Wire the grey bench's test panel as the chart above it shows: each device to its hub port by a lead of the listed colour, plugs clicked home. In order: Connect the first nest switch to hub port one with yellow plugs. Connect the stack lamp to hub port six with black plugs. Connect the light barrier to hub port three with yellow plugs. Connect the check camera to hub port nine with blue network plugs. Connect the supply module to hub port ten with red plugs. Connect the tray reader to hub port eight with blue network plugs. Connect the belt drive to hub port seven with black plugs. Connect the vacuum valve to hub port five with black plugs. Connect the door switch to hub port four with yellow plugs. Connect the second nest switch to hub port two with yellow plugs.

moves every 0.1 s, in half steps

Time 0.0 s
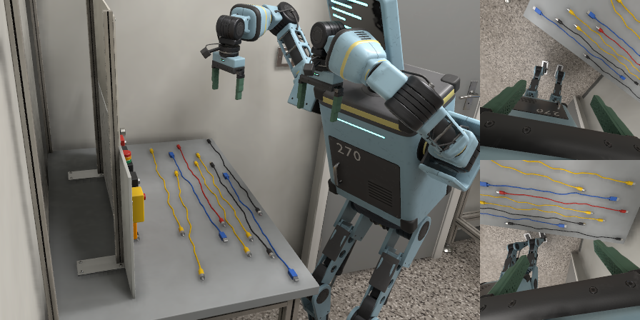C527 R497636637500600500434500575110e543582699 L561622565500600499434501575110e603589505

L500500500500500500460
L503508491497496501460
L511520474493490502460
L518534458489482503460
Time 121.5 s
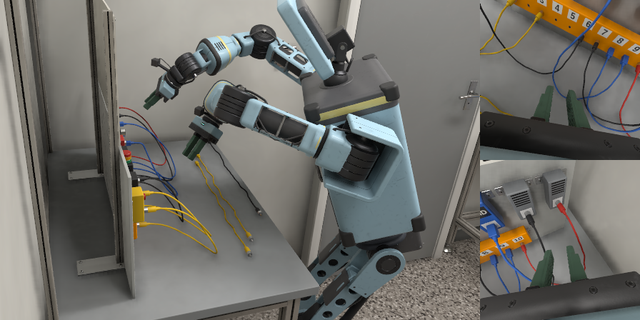C527 R426658656432572513496479598023e525602693 L468679602449577461440501580023e504615551

hold
hold
hold
hold
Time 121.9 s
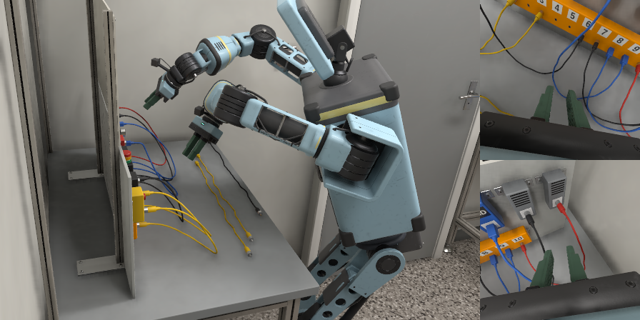C527 R426658656432572513496479598023e525602693 L468679602449577461440501580023e504615551

hold
R511508513498508500500 L514504495500492500500
R524518529498516500500 L527508490500484500500
R537528544496524502500 L541512487500478500500
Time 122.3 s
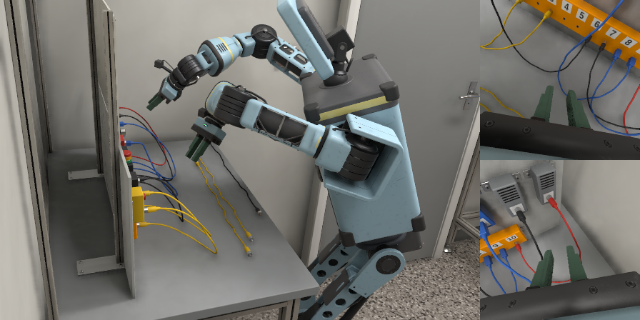C527 R430661660433572517504480598023e527602695 L472681601452577457434500575023e504615552

R548534557494530502500 L553514483500472500500
R559542568494538502500e525524546 L567516478500464500500e503504510
R567548580492546503500e527534552 L579520475498456500500e507496518
R574556587492548503500 L584522472498452498500e511486521
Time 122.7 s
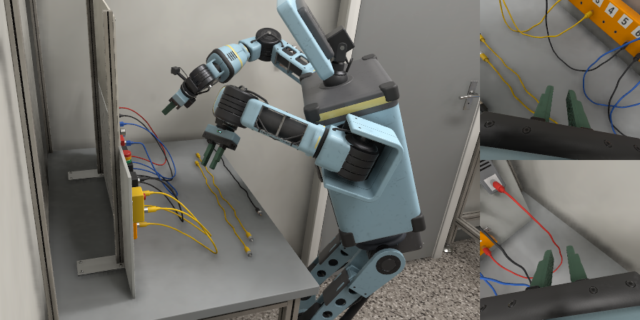C527 R443670676439572533534486593023e532607705 L487685596466576445415500553023e505616554

R578556591492550503500e535540552 L588524472500450498500e509488513
R580556589492552505500e538550554 L590524472500450500500e502500506
R582560589492552503500 L592526474500450498500
R580556589492552503500 L591522474500450498500
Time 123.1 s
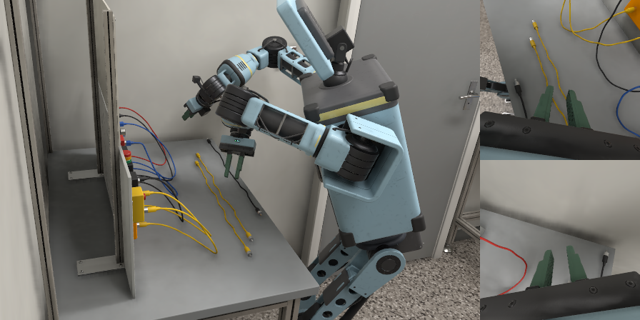C527 R459681693452573548564492577023e541616716 L504689591485577437403500523023e506616556

R578558585492550503500 L589524476500450500500
R573562577492548503500 L583530479500454500500
R565562568492542503500e534546528 L573534481500458498500
R552556555494536502500e525542520 L557534486500464498500
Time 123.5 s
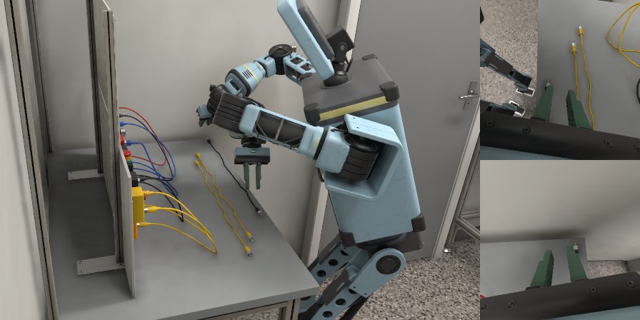C527 R477696712471576558588498547023e549625723 L524697586509577437401500485023e504621553

R541550543496530502500 L546534491500470498500
R528542528496520502500 L530532494500478498500
R517534515498514500500 L518528495500486500500
R506520506 L508516497
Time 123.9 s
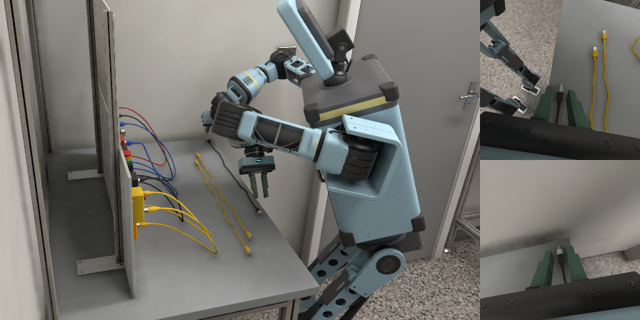C527 R482705717479576561594500533023e552630725 L530703584518577438404500471023e503626552

hold
hold
hold
R496516500498500500500 L496518496500494498500
R490534501 L492534495500490498500
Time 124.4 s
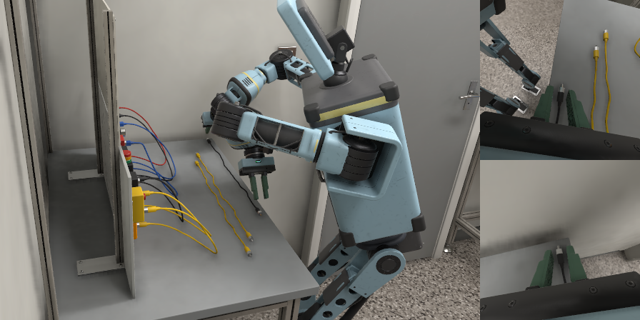C527 R482706717479577560594500533023e551630725 L530705584520577439405500470023e502627552

R490542501 L492544495500492500500
R492540499 L496544496500496500500
R498534498 L500534498500498500500
R500522500 L500522500
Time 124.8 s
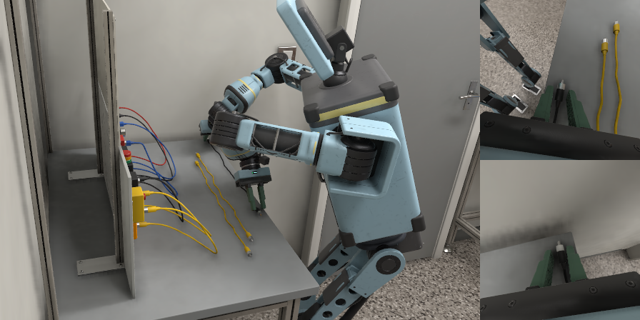C527 R481715717479577560594500533023e547634723 L528714583523576439406501465023e502633551

R500510500
R500504500 L500504500
hold
R500502500500500500476 L500502500500500500476
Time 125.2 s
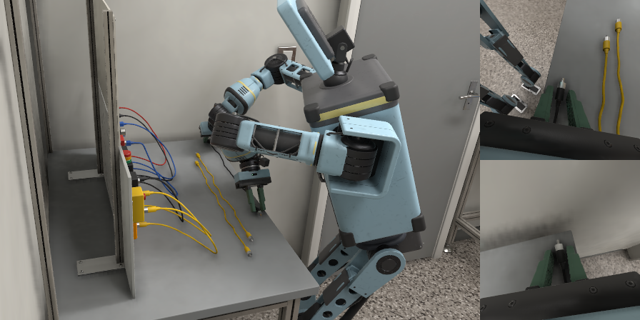C527 R481716717479577560594500533023e547634723 L528715583523576439406500465023e502634552

hold
hold
hold
hold
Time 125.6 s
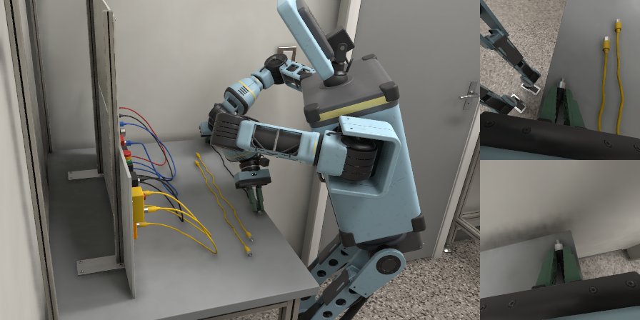C527 R481716717479577560594500533012e547634723 L528715583522576439406500465012e502634552

hold
R500486498 L500486502
R500468496500496500500 L498468502502504500500
R500448494500492500500 L496450504500508500500e502462498
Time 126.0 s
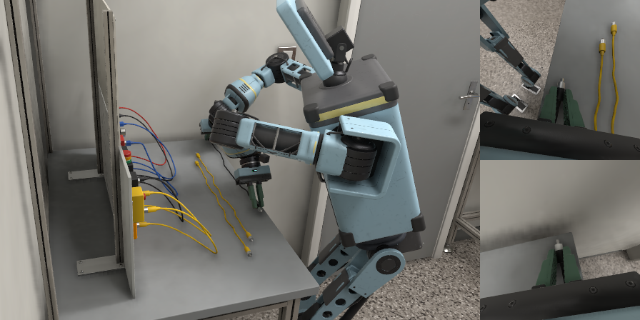C527 R481711717477577560594500535012e548633723 L528710583521577439406500467012e502632551

R501436490500488500500 L494440506500512500500e507452508
R497428480500482500500 L488432507500518500500e506452504
R492424470500476500500 L480428505498524500500e506454500
R485420455500470502500 L468426504498530500500e508454501
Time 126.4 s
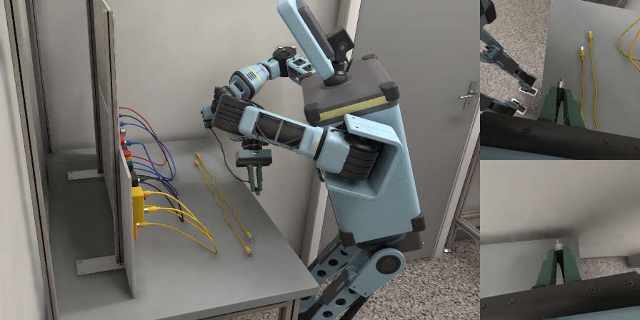C527 R480697713470577556588500547012e554628726 L525697585513577437402500479012e503621552

R478420439500464502500 L460430505498536500500e512448505
R471428424502460500500 L450444501500540500500e518436507
R466438410502458500500 L442456500500544502500e518440505
R459448396500458502500 L432468498498544502500
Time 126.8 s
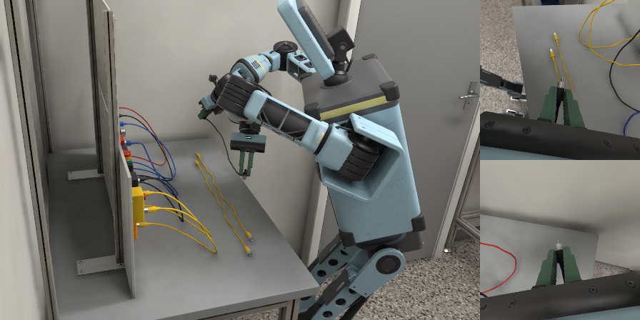C527 R473680693452576544568501573012e552621724 L513683585491576436401500514012e507609552

R455458387500456502500e454468467 L428480497498544500500
R452462385500456502500e449468459 L424484495500544500500
R452460383500456502500e449470455 L424486497500544502500
R454462383500458500500e449474451 L426486497500544502500
